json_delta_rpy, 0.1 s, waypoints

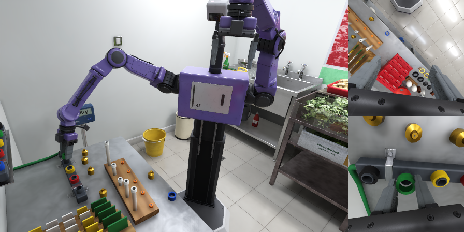R 473 -616 77, 23 -8 -97, 35 94 0, 35. L 458 74 582, 0 0 -100, 0 100 0, 94. Base. Camera 1106 77 704, -87 -23 -44, -28 96 4

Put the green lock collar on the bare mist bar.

{"right": {"position": {"x": 5.4, "y": -1.1, "z": -5.4}, "rotation": {"roll": 0.5, "pitch": 1.7, "yaw": 0.0}, "grip": 0.34}, "left": {"position": {"x": 1.7, "y": -1.0, "z": -0.4}}}
